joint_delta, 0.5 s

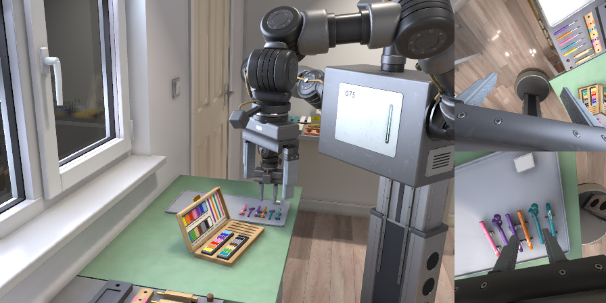R joints 33 98 -116 132 -9 -35 50, 75 -487 70, -1 0 -100, -66 75 1, 41. L joints 129 10 -128 75 -72 44 149, 598 178 457, 0 0 -100, 0 -100 0, 110. Torso joints 807. Base. Camera 1090 808 756, -51 -81 -29, -85 53 2

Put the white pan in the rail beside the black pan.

R365496387381779632326500 L500499499498500500499500 B500500500
